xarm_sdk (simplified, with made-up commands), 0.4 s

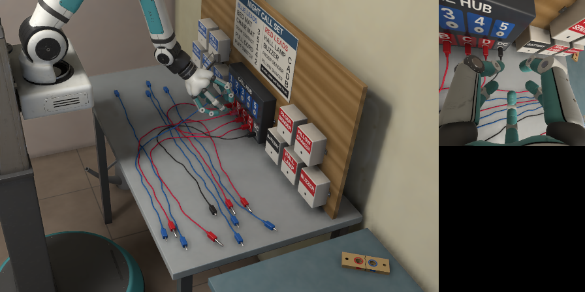R 588 -82 181, 62 -37 -69, -67 -70 -23, 50, tips 0 -33 147, 32 -10 147, 19 27 147, -20 27 147, -31 -10 147. Base. Camera -97 -1507 1201, 35 72 -60, 92 -40 5
arm.set_servo_cartesian([587.7, -81.9, 181.5, -161.5, -43.6, -56.8])
arm.set_gripper_position(270)
arm.move_thumb(0.0, -33.1, 146.6)
arm.move_index(31.6, -10.2, 146.8)
arm.move_middle(19.4, 26.7, 147.0)
arm.move_ring(-19.6, 26.8, 146.7)
arm.move_little(-31.4, -10.1, 146.6)
base.move(0.0, 0.0, 0.0)

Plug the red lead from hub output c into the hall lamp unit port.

arm.set_servo_cartesian([572.3, -165.3, 164.6, -161.6, -43.4, -73.7])
arm.set_gripper_position(273)
arm.move_thumb(0.0, -33.0, 147.0)
arm.move_index(31.2, -10.0, 146.7)
arm.move_middle(19.6, 27.0, 147.1)
arm.move_ring(-20.1, 27.2, 146.7)
arm.move_little(-31.8, -10.1, 146.8)
base.move(0.1, 0.0, 0.0)
